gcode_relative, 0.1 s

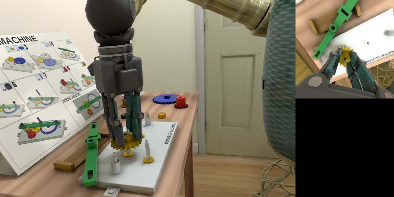R 482 339 72, 0 1 -100, -61 -79 -1, 27. Camera 272 726 268, 36 -89 -29, -93 -35 -8

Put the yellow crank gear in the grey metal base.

G91 G1 X-0.2 Y-0.4 Z-1.9 A-0.2 B-0.1 C0.3 S22.2
